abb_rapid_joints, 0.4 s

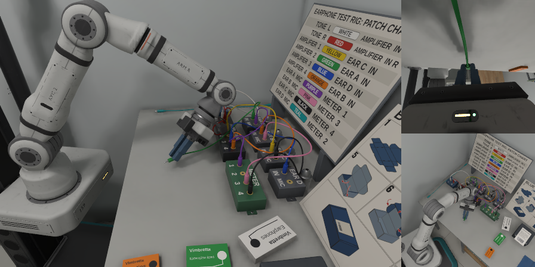R joints -14 30 97 -18 95 -21, 473 33 844, -54 -45 -71, 65 -76 0, 10. Torso joints 293. Camera 640 -533 1281, -14 84 -53, 99 15 -1
MoveAbsJ [-14.1,29.5,97.0,-18.1,94.9,-21.0], vmax, fine, tool0;
g_MoveTo 9.8;
Set_torso [292.6];

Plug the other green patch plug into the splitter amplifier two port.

MoveAbsJ [-13.0,17.5,100.7,-9.6,88.8,-18.0], vmax, fine, tool0;
g_MoveTo 0.5;
